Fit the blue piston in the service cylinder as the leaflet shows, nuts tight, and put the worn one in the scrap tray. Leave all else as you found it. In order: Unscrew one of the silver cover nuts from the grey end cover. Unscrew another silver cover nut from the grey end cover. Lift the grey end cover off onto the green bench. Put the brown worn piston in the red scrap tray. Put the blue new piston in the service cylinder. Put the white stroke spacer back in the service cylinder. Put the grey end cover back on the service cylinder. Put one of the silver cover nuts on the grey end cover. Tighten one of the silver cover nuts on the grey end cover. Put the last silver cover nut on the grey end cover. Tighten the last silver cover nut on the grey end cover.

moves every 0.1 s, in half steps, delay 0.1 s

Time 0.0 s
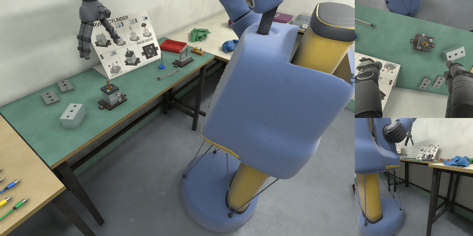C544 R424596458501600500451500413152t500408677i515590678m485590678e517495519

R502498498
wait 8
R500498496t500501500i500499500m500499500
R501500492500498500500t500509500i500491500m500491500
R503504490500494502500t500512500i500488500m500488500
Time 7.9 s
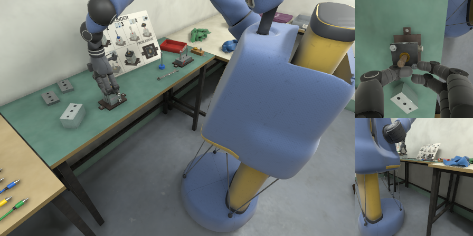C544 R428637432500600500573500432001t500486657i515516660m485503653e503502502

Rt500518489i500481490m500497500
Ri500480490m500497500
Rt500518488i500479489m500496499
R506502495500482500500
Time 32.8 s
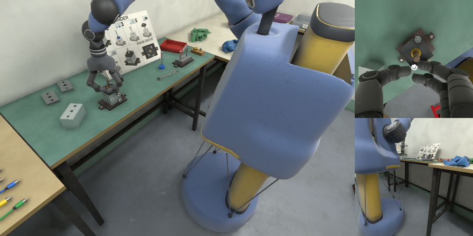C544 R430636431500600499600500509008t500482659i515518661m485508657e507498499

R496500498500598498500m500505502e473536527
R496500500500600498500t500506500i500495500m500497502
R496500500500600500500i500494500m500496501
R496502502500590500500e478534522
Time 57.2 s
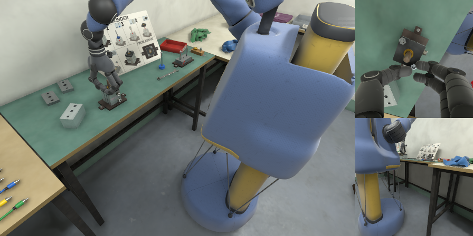C544 R430635431500600500595500468004t500485659i515513661m485509660e503502504

R500498498502508500500t500505498i500494498m500499499
R498498498500544500500m500498499
R496498500500582500500i500493497
R496500502500598500500t500506497e477538529
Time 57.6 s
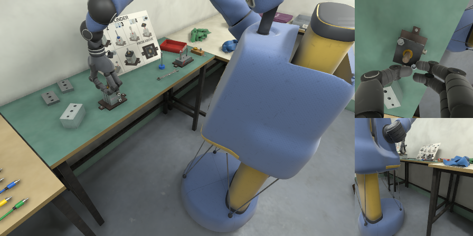C544 R429635431500600500589500454003t500485659i515513661m485508659e502504505

R498500502500594500500
R500500500500560500500
hold
R502500498
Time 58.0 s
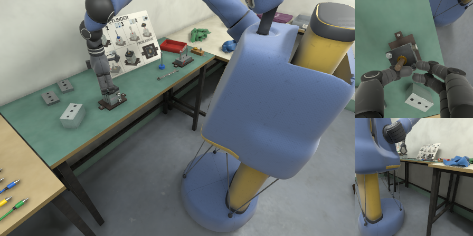C544 R428635432500600500545500411002t500486659i515513661m485507659e498511511

hold
R502500498500494500500
R504500496500466500500e507488487
R503500494500434500500
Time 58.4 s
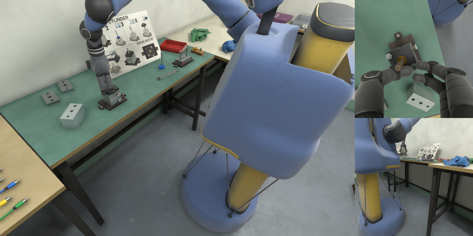C544 R428635432500600500545500411002t500486659i515513661m485507659e498511510

R505498493502420502500
R506498495500416502500
R506498495500416500500e517472474
R506498497502418500500
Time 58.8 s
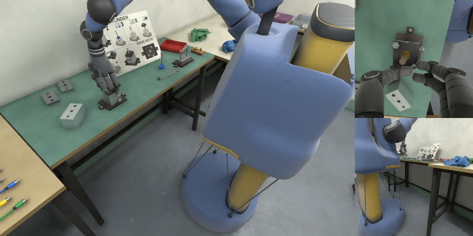C544 R429635431500600500586500449002t500486659i515513661m485507659e502505506

R506498497502418500500
R506498499500418500500
R506498501500418500500e521474476
R506498501500418500500
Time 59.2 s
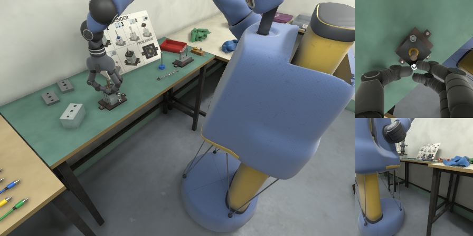C544 R430635431500600500599500510002t500486659i515513662m485507659e506499499

R506496501500418500500
R504496502500424500500e518478476
R504494502500454502500
R502492500
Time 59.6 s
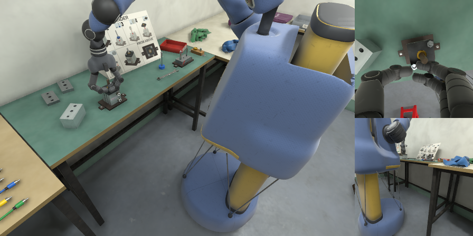C544 R431635432500600500575499566002t500486659i515513662m485507659e511493492

R500490500498498500500
R500488498
R502486498
R502484498
